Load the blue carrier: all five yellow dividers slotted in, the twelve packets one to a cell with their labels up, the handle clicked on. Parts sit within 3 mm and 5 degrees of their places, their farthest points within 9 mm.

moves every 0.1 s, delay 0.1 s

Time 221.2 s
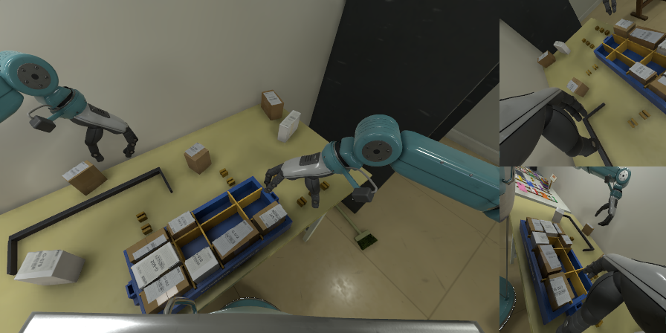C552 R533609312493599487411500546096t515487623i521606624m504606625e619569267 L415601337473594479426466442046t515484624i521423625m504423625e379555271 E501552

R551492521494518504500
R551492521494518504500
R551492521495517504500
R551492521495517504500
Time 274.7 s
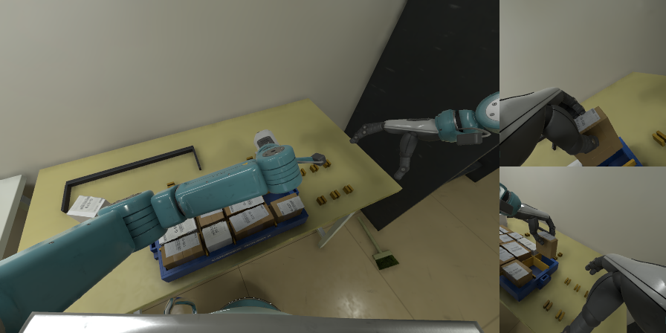C552 R583600331467593483453500588096t516479618i521615619m504616620e632551251 L518614343516593532536525410035t516480625i521430625m504430626e450592286 E501552

L500517501
L500511500
L500505499
L498503496
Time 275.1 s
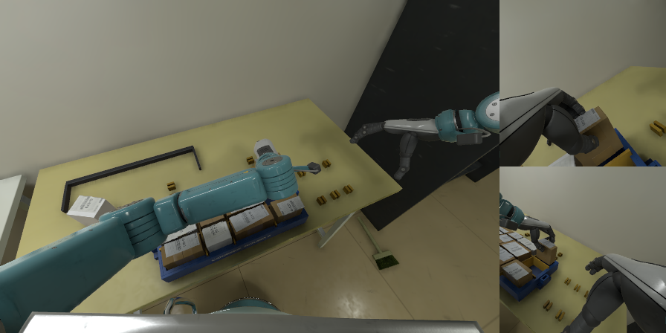C552 R583600331467593482453500588096t516479618i521615619m504616620e632551251 L518620343516593532535525410035t516480625i521430625m504430626e450593284 E501552

L496503494
L497506496
L500509499
L502514502e501501499
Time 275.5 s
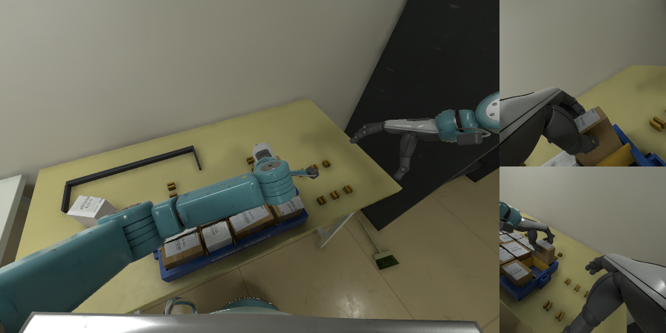C552 R583600331467593483453500588096t516479618i521615619m504616620e632551251 L517622342516593532535525410035t516480625i521430625m504430626e448595283 E501552

L502518502e501501498
L501518502t500488498
L500516500
L500513500
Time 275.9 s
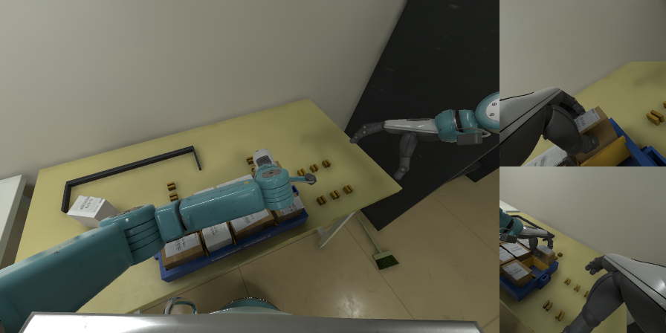C552 R583600331467593483452500588096t516479618i521615619m504616620e632551251 L518630343516593532535525410035t516480625i521430625m504430626e449596281 E501552

L500509500
L500505500
hold
hold
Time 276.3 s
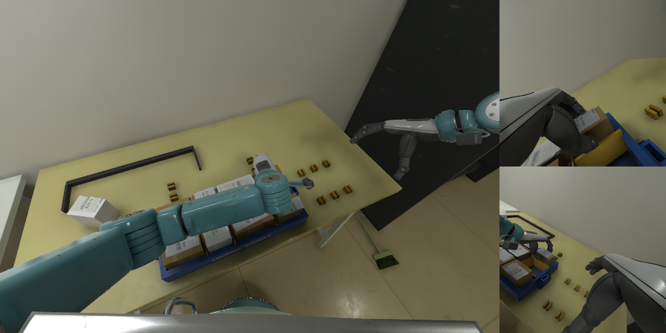C552 R583600331467593483452500588096t516479618i521615619m504616620e632551251 L518633343516593532535525410035t516480625i521430625m504430626e449596281 E501552

L500501500t500494499i500503499m500502499
L500502500t500501500i500501500m500501500
Li500499500m500499500
Lt500502500i500499500m500498500
Lt500502500i500498500m500497500
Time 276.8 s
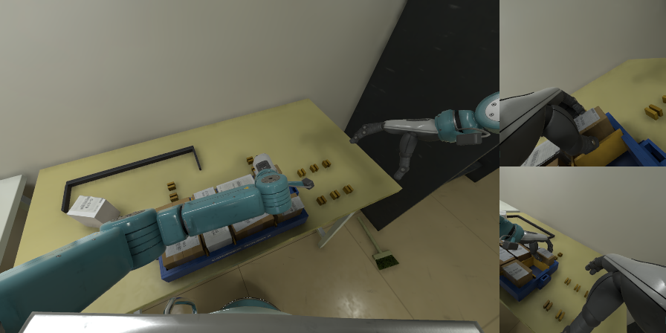C552 R583600331467593482452500588096t516479618i521615619m504616620e632551251 L518633343516593532535525410038t516482625i521428625m504429626e449597281 E501552

L500498500t500503500i500497500m500497500
L499484499t500507500i500491500m500490500
L494470499500498500500t500512500i500486500m500486500
L478472496499495499500t500515500i500483500m500483500e485496506
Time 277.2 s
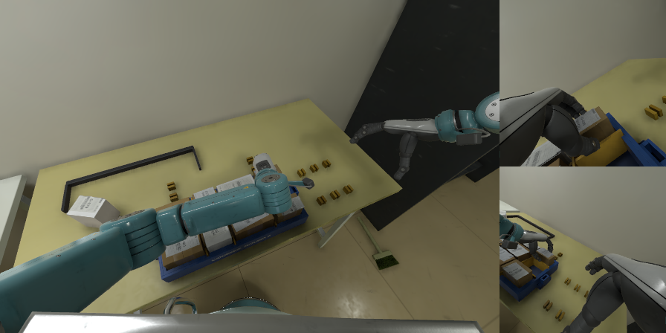C552 R583600331467593482452500588096t516479618i521615619m504616620e632551251 L517629342516593532535525410050t516487625i521422625m504422626e448596282 E501552

L462482492498491499500t500515500i500485500m500484500e473501501
L451492490497489499500t500509500e468505494
L448498488497488498500e467507490
L448500488497487498500e466506488
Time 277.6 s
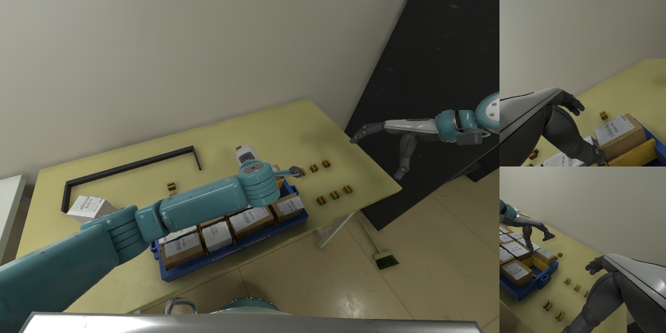C552 R583600331467593483453500588096t516479618i521615619m504616620e632551250 L500622339514594531547521415083t516503625i521405625m504404626e435597280 E501552

L448501489497487499500e467504487
L447500489497488499500e467503485
L447500489497488498500e466501484
L448501489497487498500e466499483
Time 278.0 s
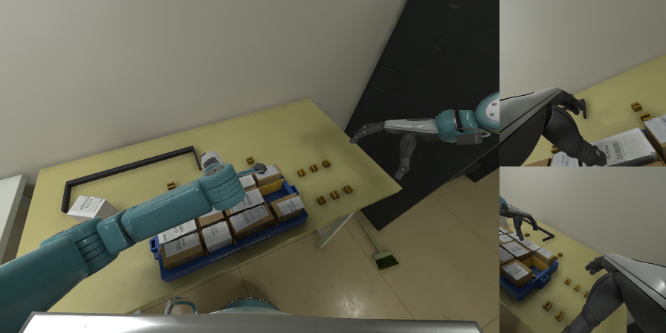C552 R583600331467593483453500588096t516479618i521615619m504616620e632551251 L477622334511595529563516424084t515503625i521404625m504404626e420598274 E501552

L448501489498487498500e467498482
L448500488498488498500e467496480
L448500489498488498500e467494479
L448500489498488498500e468491479
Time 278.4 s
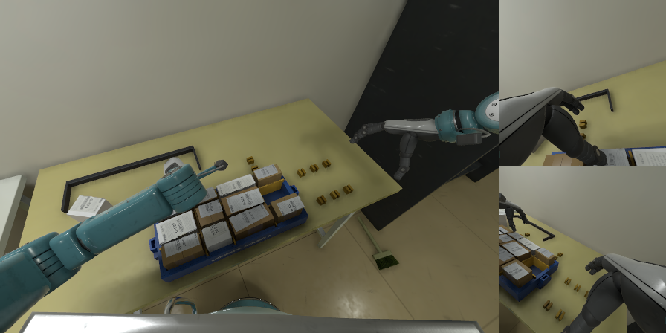C552 R583600331467593482452500588096t516479618i521615619m504616620e632551250 L455622330510596528576511436084t516503625i521404625m504403626e405597266 E501552

L448500489498488498500e468489478
L448500489498488498500e469486477
L448500489498488497500e469484476
L448500488498487497500e470481475
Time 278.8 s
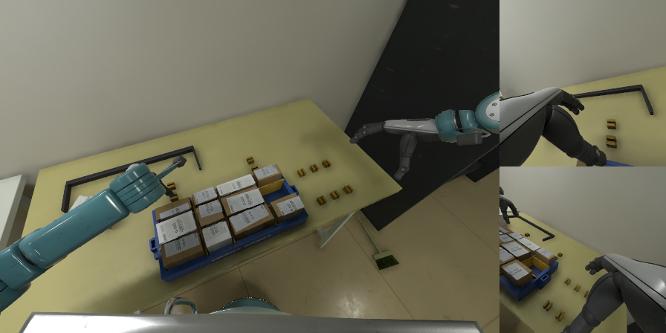C552 R583600331467593483453500588096t516479618i521615619m504616620e632551251 L432622325508596527587506451084t516503625i521404625m504403626e391591256 E501552

L448500488499487497500e471478475
L447500489499488498500
L447500489499488498500
L448499489499488497500
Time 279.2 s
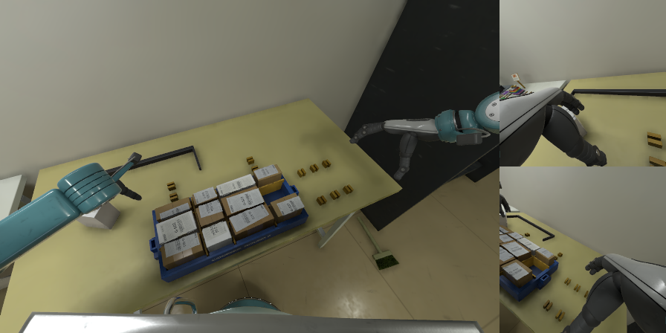C552 R583600331467593482453500588096t516479618i521615619m504616620e632551251 L409622321508596526595501467084t516503625i521404625m504403626e379580245 E501552

L451500489499488497500
L459500491500490498500e483469485
L469500493500493499500
L482502496
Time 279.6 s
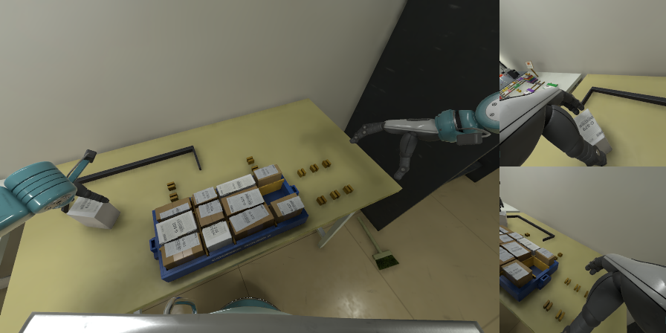C552 R583600331467593483453500588096t516479618i521615619m504616620e632551251 L390622317508596527598497483084t516503625i521404625m504403626e371567238 E501552

L494505498500499500500
L499506499
L500505500
hold
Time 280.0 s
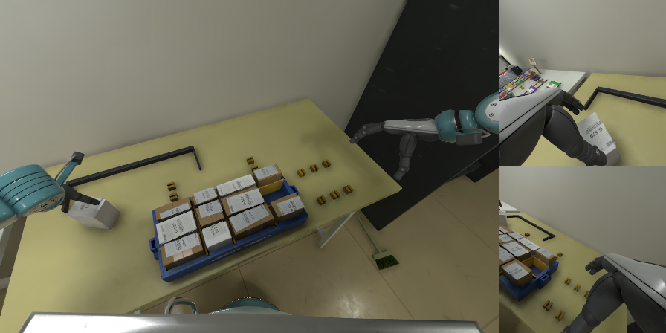C552 R583601331467593482453500588096t516479618i521615619m504616620e632551251 L386624316507596527599497485084t516503625i521404625m504403626e371567237 E501552

hold
hold
L500509500500499500500t500506499i500494500m500494499
L500518500t500507499m500493499
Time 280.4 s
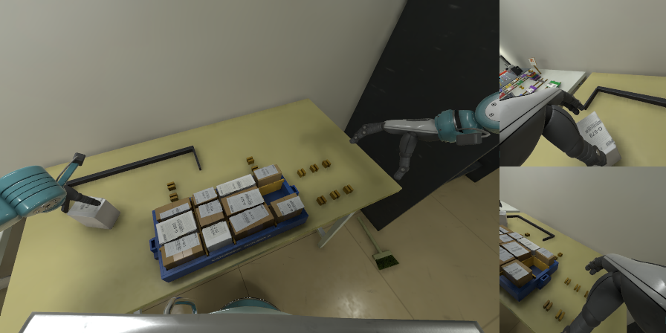C552 R583600331467593483452500588096t516479618i521615619m504616620e632551251 L386626316507596527599497485086t516504625i521402625m504402626e371568237 E501552

L500520500i500494500m500494500
L500516500
L500509500
hold
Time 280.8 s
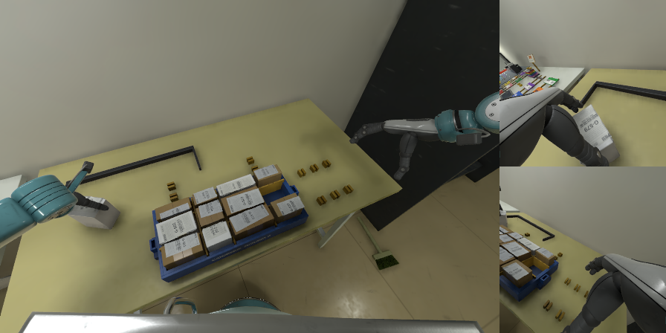C552 R583600331467593482452500588096t516479618i521615619m504616620e632551251 L387632316507596527599497485096t515510624i521398625m504396626e373573237 E501552

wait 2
Lt500493501i500502500m500504500
Li500502500
Lt500494501m500504500
Lt499496500m500504500
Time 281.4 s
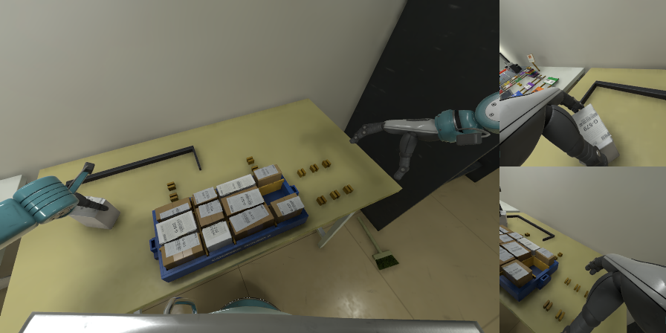C552 R583601331467593482453500588096t516479618i521615619m504616620e632551251 L386632316507596527599497485087t516504625i521404627m504400626e373573237 E501552

Lt499497500i500492498m500504500
Lt500502500m500505500
Lm500505500
Lm500505500
